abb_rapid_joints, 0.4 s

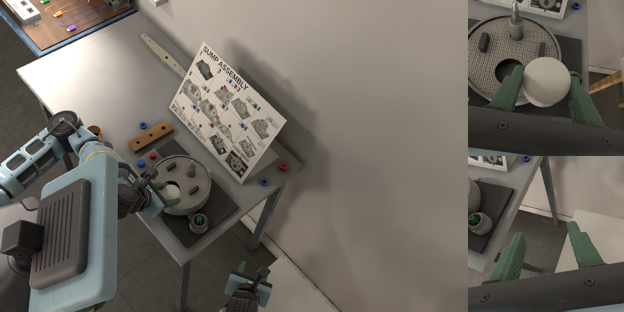R joints 109 76 -61 116 -95 58 12, 562 -325 1037, 67 37 -64, 49 -87 1, 52. L joints 123 17 -80 116 -133 101 88, 533 9 1017, 75 -4 -66, -5 -100 0, 52. Torso joints 356. Base. Camera 143 -494 2271, 43 33 -84, 74 -66 12
T_ROB_R: MoveAbsJ [109.0,76.1,-61.4,116.1,-94.7,57.8,11.9], vmax, fine, tool0;
T_ROB_R: g_MoveTo 51.8;
T_ROB_L: MoveAbsJ [122.6,17.0,-79.7,116.1,-132.9,101.0,87.5], vmax, fine, tool0;
T_ROB_L: g_MoveTo 51.8;
Set_torso [356.2];
Set_base [0.0,0.0,0.0];

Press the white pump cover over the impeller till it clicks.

T_ROB_R: MoveAbsJ [109.0,76.1,-61.3,116.1,-94.6,57.7,11.9], vmax, fine, tool0;
T_ROB_L: MoveAbsJ [118.2,4.6,-85.7,99.0,-140.9,95.4,88.7], vmax, fine, tool0;
T_ROB_L: g_MoveTo 41.9;
Set_base [0.0,0.2,0.0];
